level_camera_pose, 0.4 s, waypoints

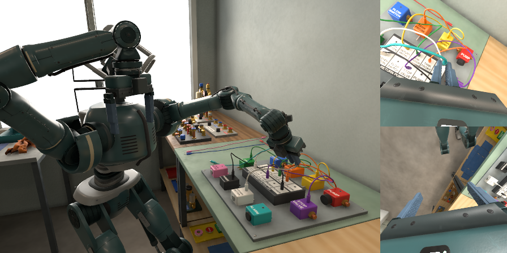R -149 152 591, 0 100 0, 55 0 83, 110. L 362 359 789, 53 79 31, 57 -6 -82, 10. Base. Camera 519, -1 27 96, 100 3 0
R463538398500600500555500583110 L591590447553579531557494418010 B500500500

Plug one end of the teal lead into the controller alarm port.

L590603446553579531552499414000
